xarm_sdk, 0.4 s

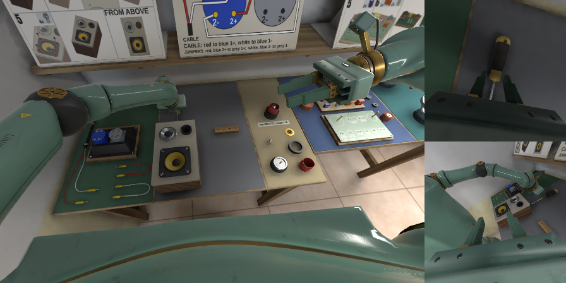R 373 -192 354, -3 94 -34, 96 -8 -28, 48. L 647 120 37, 44 2 -90, 3 -100 0, 36. Base. Head -5 59. Camera 126 -6 597, 51 -4 -86, -9 -100 0
right.set_servo_cartesian([372.6, -192.3, 354.2, -140.6, -63.6, 49.0])
right.set_gripper_position(373)
left.set_servo_cartesian([646.5, 120.5, 36.7, -179.7, -26.4, 1.5])
left.set_gripper_position(281)
base.move(0.0, 0.0, 0.0)
head.move(-4.9, 59.4)

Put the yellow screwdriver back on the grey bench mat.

right.set_servo_cartesian([372.3, -192.2, 354.3, -140.6, -63.6, 49.0])
left.set_servo_cartesian([602.8, 118.5, 74.6, -179.0, -26.8, 1.7])
base.move(0.1, 0.2, 0.0)
